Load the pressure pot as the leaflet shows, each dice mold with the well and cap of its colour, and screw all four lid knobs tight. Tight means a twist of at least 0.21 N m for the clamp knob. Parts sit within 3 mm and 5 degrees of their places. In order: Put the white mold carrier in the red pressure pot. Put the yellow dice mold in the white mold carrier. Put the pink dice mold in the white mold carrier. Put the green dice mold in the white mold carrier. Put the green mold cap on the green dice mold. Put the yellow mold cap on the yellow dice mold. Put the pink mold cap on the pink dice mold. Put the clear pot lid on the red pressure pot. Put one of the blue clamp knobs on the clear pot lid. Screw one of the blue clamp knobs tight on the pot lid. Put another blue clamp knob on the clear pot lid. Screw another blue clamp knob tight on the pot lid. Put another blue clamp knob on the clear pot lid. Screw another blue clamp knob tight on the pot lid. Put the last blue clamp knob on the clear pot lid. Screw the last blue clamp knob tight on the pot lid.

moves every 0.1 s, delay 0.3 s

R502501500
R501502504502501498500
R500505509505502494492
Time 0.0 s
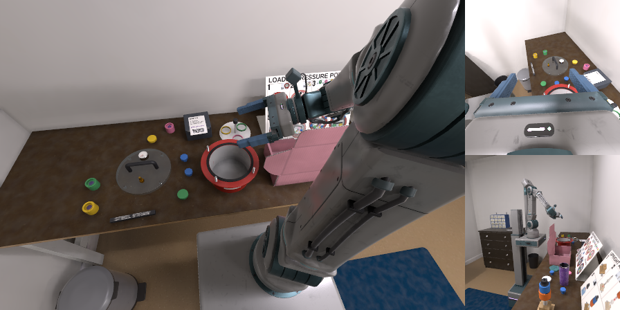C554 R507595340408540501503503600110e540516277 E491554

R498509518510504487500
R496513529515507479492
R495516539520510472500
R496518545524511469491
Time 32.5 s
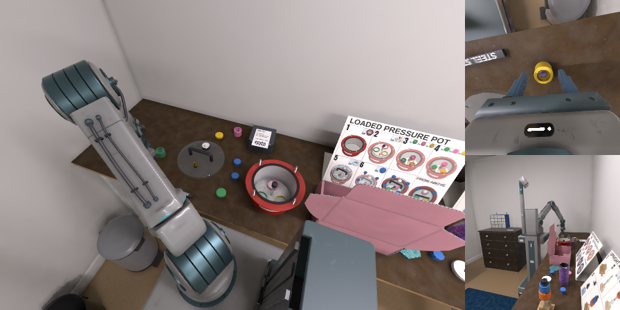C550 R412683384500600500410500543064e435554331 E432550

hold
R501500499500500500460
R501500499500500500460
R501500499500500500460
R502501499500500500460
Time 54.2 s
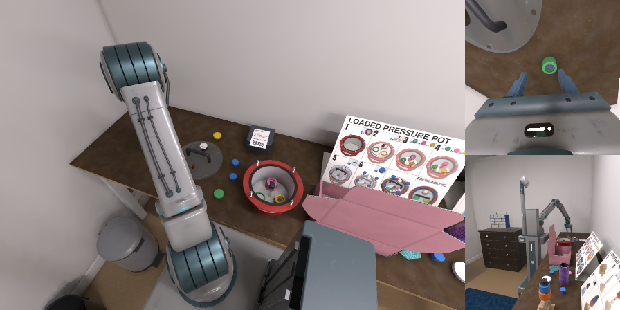C551 R419670406494599513430505429063e452550338 E432550

R504503501499500500500
hold
hold
hold
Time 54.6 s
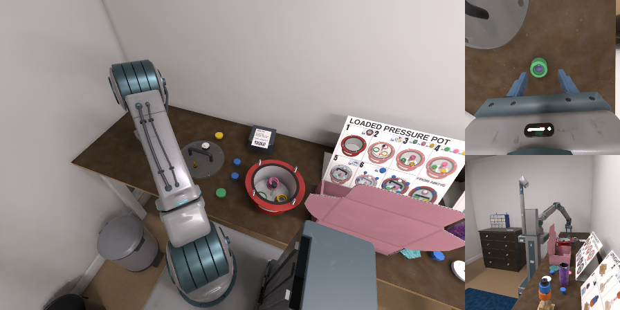C550 R417676409500600500433500425063e453560348 E432550

hold
hold
hold
hold
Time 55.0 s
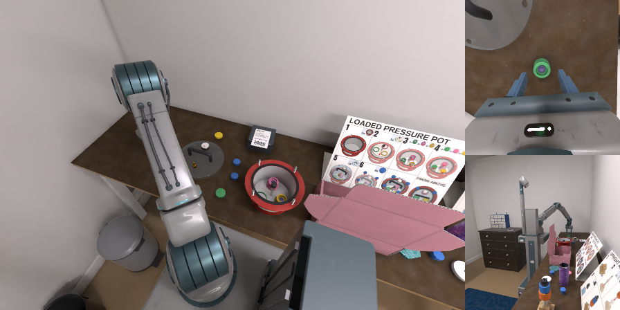C550 R417676409500600499433499425063e452561348 E432550

R499500497
hold
hold
hold
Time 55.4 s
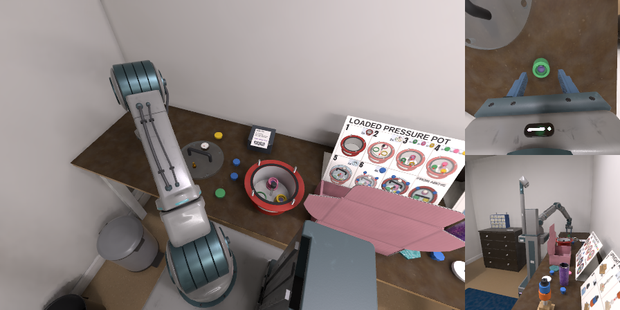C550 R416676408500600500433500425063e451561347 E432550

hold
R503500500
hold
hold
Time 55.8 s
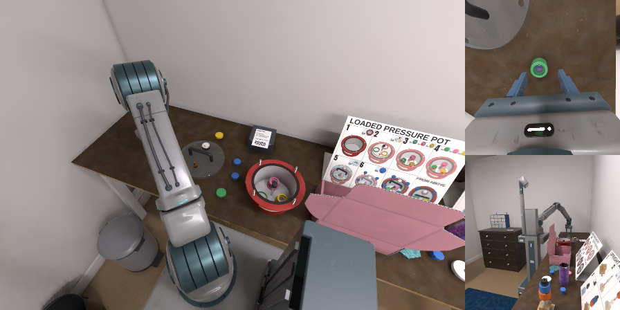C550 R417676409500600500433500425063e453560349 E432550

hold
hold
hold
R503500500
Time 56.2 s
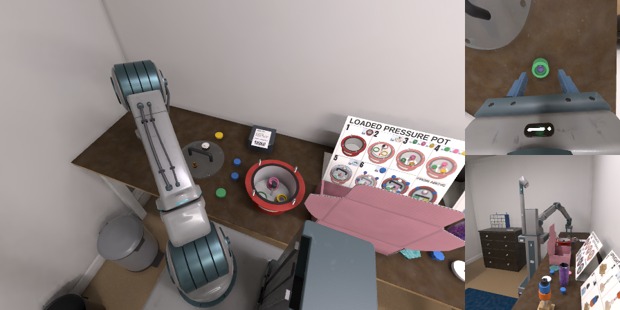C550 R417676409500600500433500425063e453560348 E432550

hold
hold
hold
hold
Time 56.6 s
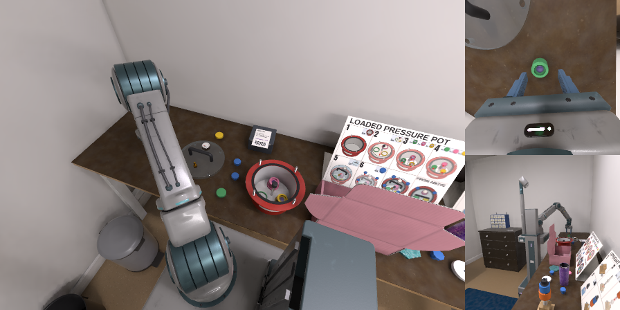C550 R418676409500600500433500425063e453560349 E432550

hold
hold
hold
R502505500
R502510501
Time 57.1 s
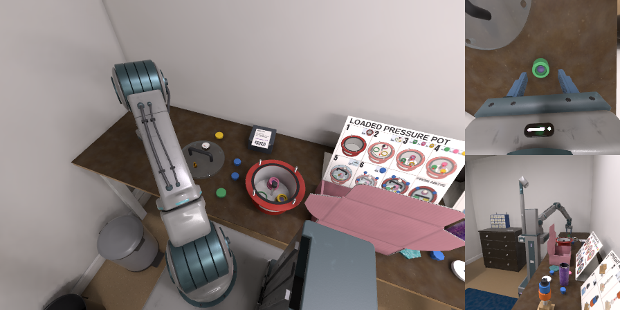C550 R418676409500600500433500425063e453560349 E432550

R502517502
R502522501
R502520500
R502514499
R501507499
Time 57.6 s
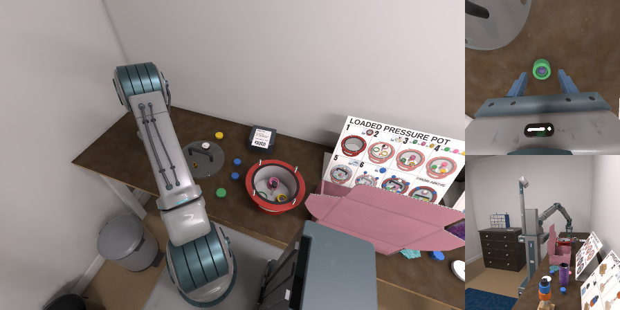C550 R418680410500600500433500425063e453563350 E432550

hold
hold
R501500499501500500460
R501500499501500500460
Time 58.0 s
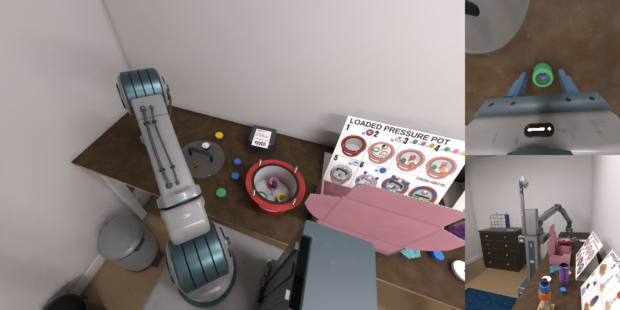C550 R418686410500600499433500425063e452567352 E432550

R501500499500500500460
R501500499500500500490
R501500499500500500490
R501500499500500500490
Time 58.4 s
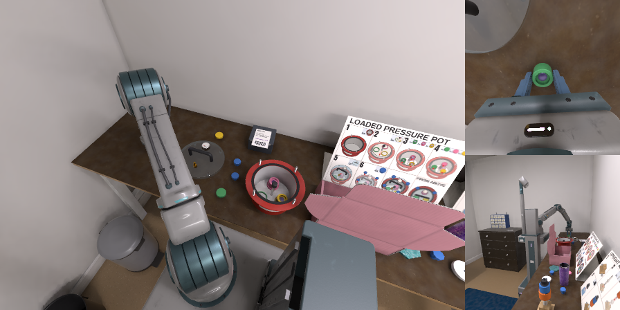C550 R418686410500600500433500425040e452566352 E432550

hold
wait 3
R501493499
R502485498
R507475496500499501500
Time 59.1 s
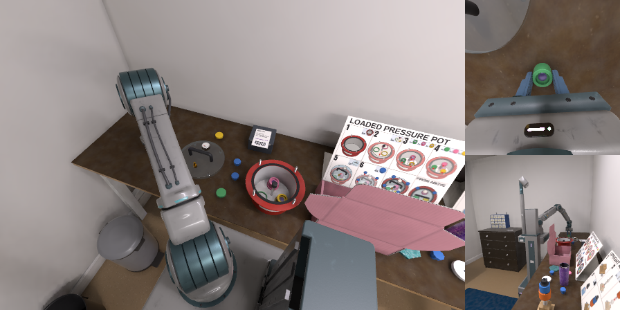C550 R418686410500600500433500425039e452567352 E432550

R515469492500496500500
R531471485500492500500
R546478477500489500500
R557485473500487500500
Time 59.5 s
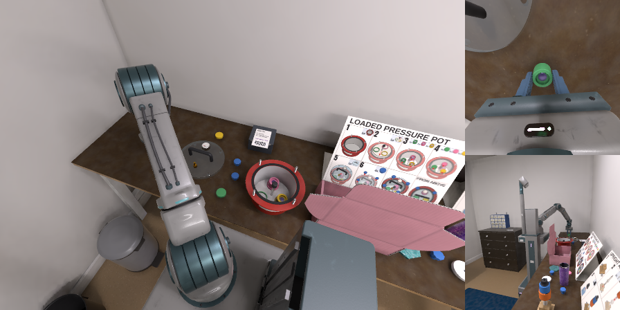C550 R419680409500600500434500425039e454562350 E432550

R560489471500485500500
R560491470500484500500
R560491470500484499500
R560490470500484499500
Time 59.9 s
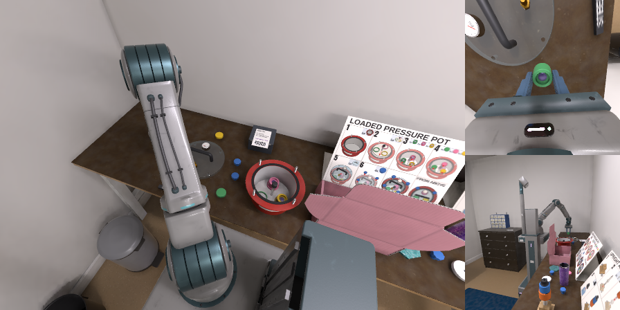C550 R436670401500600500446500416039e466549343 E432550

R559489470500484499500
R558488469500484500500
R557487467500484499500
R555486466501485499500
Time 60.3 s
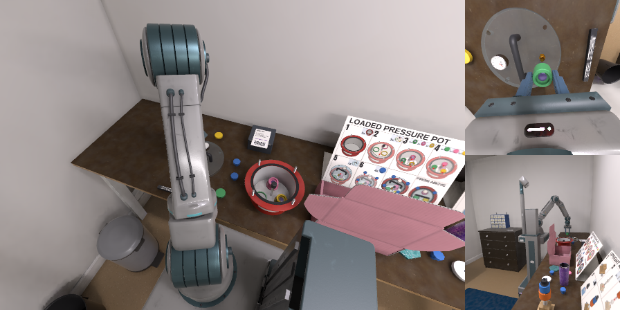C550 R460666387500600500467500406039e479538333 E432550

R553485466501485499500
R553484465501485499500
R556484468500486499500
R558484468500487499500
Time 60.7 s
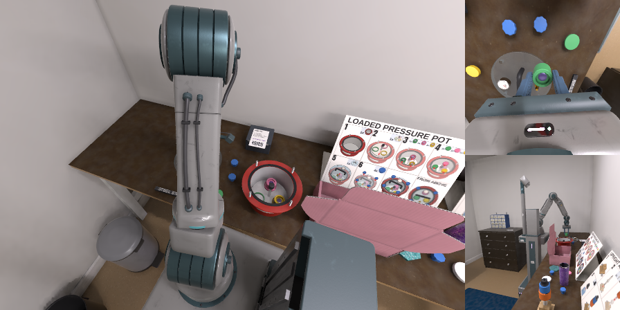C551 R481661372499600500490500401039e487530317 E432550

R558484468500488500500
R554486467500489500500
R550490469500490499500
R539501476500492499500
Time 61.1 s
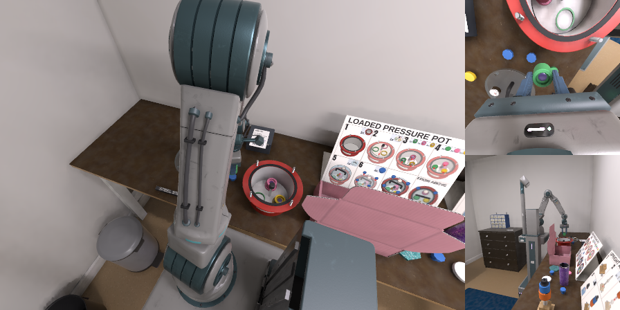C551 R504654358500600500510500401039e495524302 E432550

R527512483500494499500
R513517491
R504516496
R500510499
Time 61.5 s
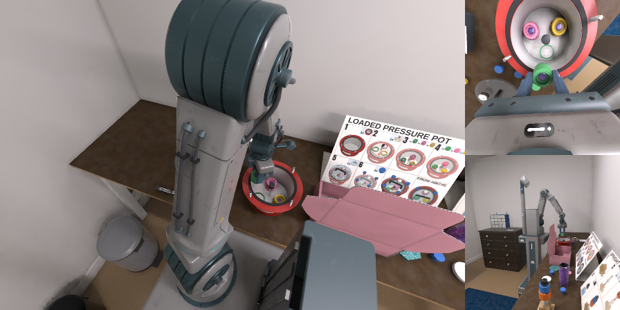C551 R524651346499600500524501403039e498522293 E432550

hold
hold
hold
hold
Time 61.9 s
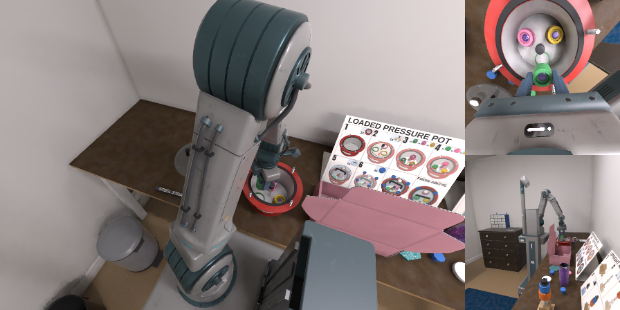C551 R528657344500600500527500404039e503524296 E432550

hold
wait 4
R499507498
R499515498
R499529499
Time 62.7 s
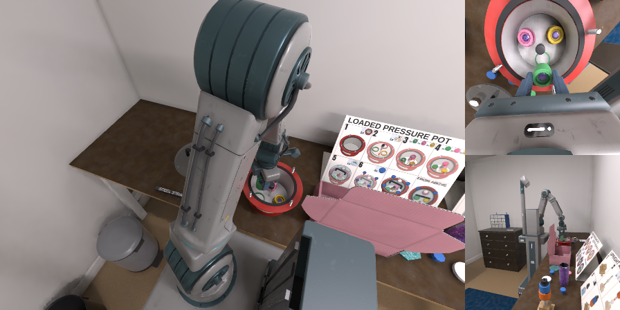C551 R528657344500600500527500404039e503524296 E432550

R499540499
R499544499
R499540499500500500500
R499529499
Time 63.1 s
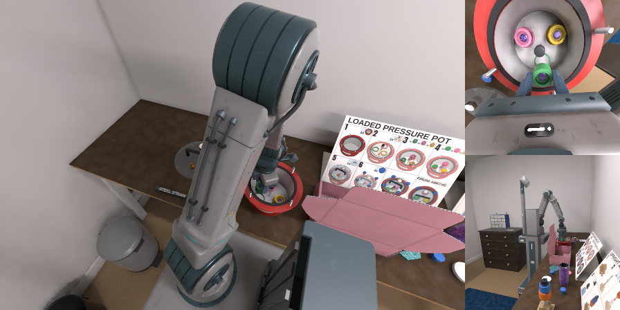C551 R527665344500600500527500404039e507527301 E432550

R500518499
R500511498
R500509498
R500506499
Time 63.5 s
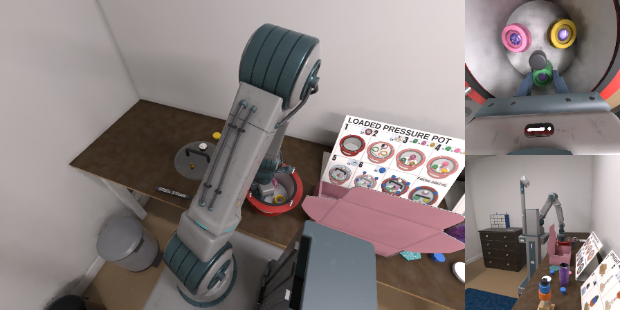C551 R527680344500600500527500404039e515536315 E432550

hold
hold
R500501499500500500514
hold
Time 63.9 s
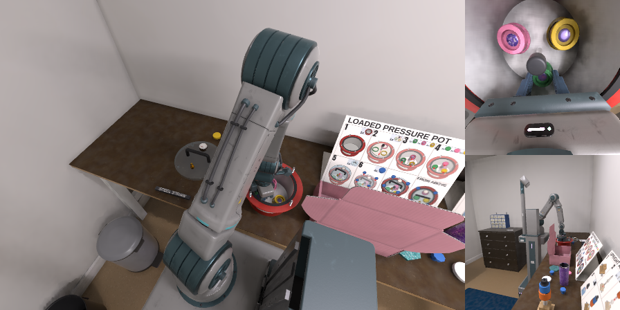C551 R527683344500600500527500404039e516538319 E432550

hold
R499500499501500500500
hold
hold
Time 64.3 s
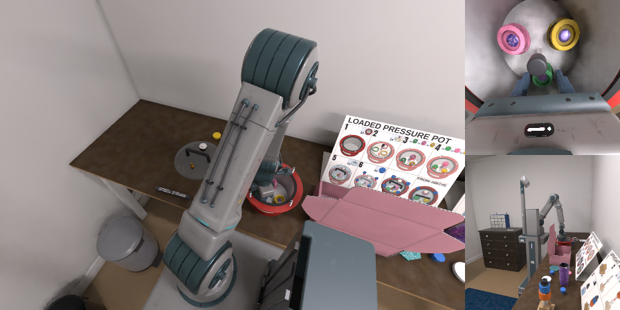C551 R527683344500600499527499404053e516538319 E432550

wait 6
R499495499
R499486499
R500470498
R500457498
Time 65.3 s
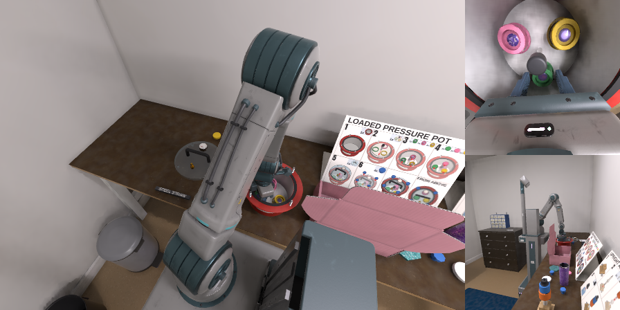C551 R527683344500600500527500404053e516538318 E432550

R499450500501500499500
R496449503504500497504
R488457511510500492500
R479467517515501489500
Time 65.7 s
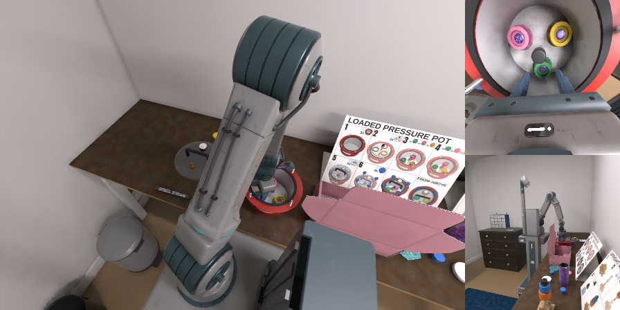C551 R527671344500600500527500404053e511531307 E432550

R475479520515501489500
R476489520512501492503
R475499519509501497500
R472507519507501501504
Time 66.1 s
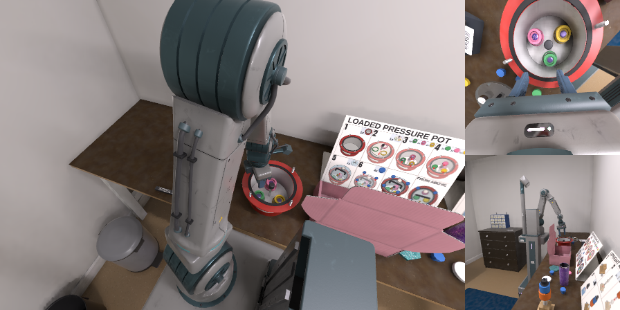C551 R522653348511599513526509404057e494521292 E432550

R466520517504500507500
R459532511500499511500
R456542495492498511500
R456547479484497509500
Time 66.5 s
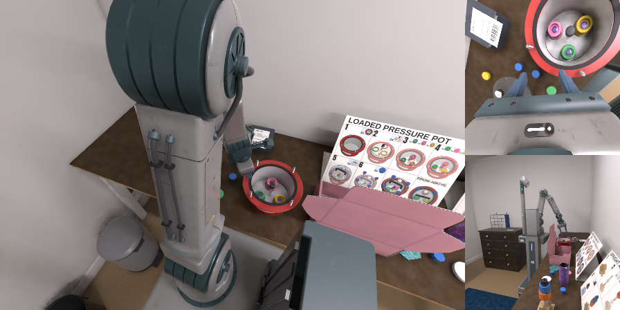C551 R512650358518595526526521406064e487521292 E432550

R463546472481497506500
R472542474483498504500
R485532483490499502500
R494522492496499501500
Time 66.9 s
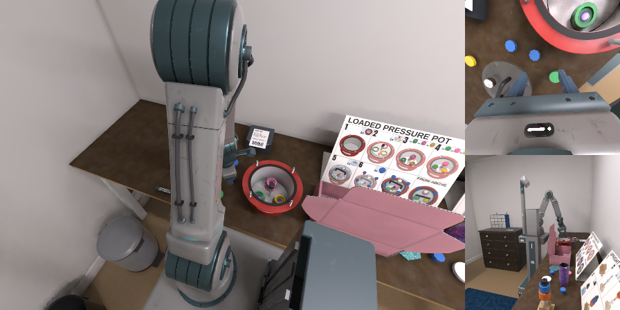C551 R494666357504599516526515404064e489526309 E432550

R499511496
hold
R500501499
hold
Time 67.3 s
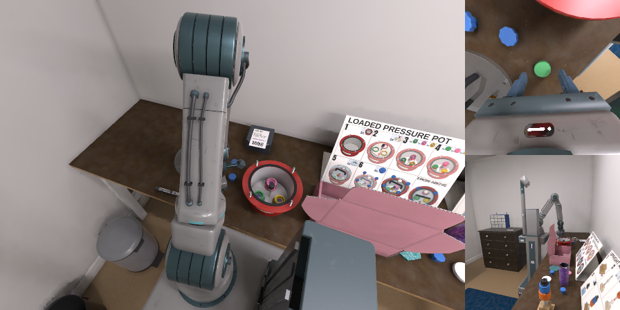C551 R487680350499600500527500404064e490535325 E432550

hold
hold
R499505498
R499510498
R498516499
